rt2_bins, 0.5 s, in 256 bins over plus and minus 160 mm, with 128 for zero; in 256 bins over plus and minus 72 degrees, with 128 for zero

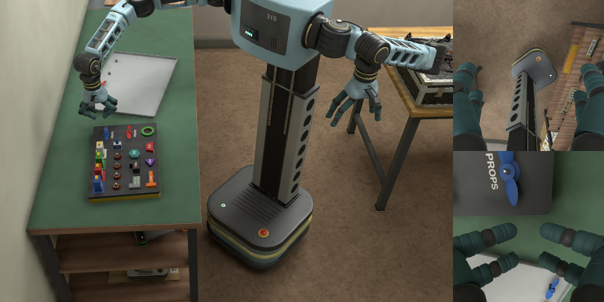R 546 -373 907, -2 6 -100, 72 -69 -5, 20, tips 19 -18 109, 19 18 109, -19 18 109, -19 -18 109. L 235 422 1173, 0 0 -100, 80 -60 0, 112, tips 19 66 131, 19 -66 131, -19 -66 131, -19 66 131. Base. Camera 1289 817 2046, -56 -45 -70, -65 76 3

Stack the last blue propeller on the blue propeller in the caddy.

0 85 45 117 123 127 111 209 128 128 128 128 128 128 128 128 128 128 128 128 128 128 128 128 128 128 0 128 128 128 128 128 128 128 128 128 128 128 128 128 128 128
